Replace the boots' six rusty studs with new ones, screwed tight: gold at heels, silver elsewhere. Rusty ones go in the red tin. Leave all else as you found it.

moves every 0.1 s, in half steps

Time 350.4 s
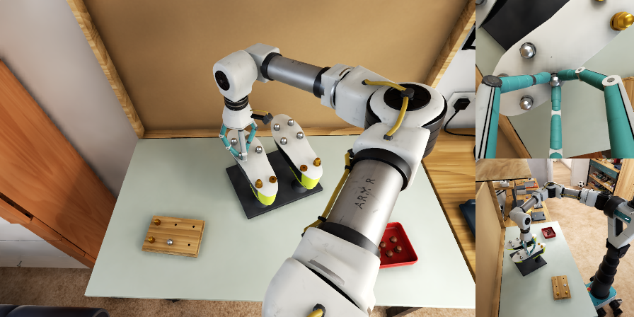C552 R487668385500600500422500437012t500487698i513503699m491508699e553579326

R499496496500562500500
R499496496500562500500i475496491m515483492
R499496496500562498500
R499496496500558498500i474497491m514481492e498494500
R499496494500542500500
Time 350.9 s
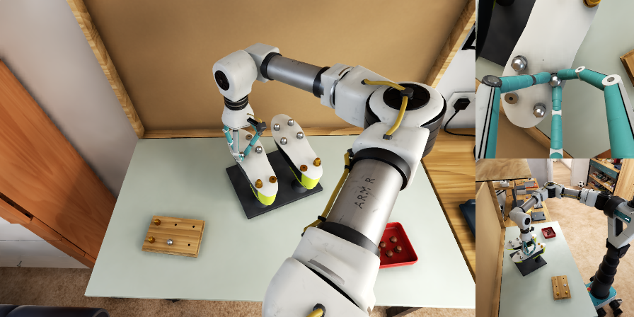C552 R488668385500600500404500473013t500487698i514503699m492509699e552579326

R499496494500526500500i473498490m513479491
hold
Ri473500490m512477491
Ri476502492m515476490
hold
R498496500500498500500t500512496i482502494m512481493
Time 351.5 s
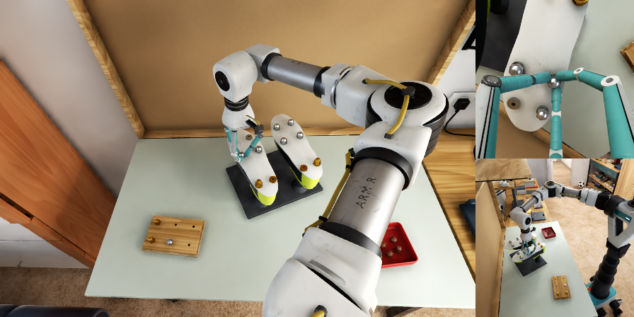C552 R488668385500600500402500480012t500487698i510502698m490509699e552579326

R498496500500490500500t500504499i494501498m504493498
R498496500500480500500t500499500i501500500m499500500
R498496500502470500500t500499500i501501500m499500500
R498496500502462500500t500498500i501501500m498501500
R498496499502464500500t500498500i501501500m498501500
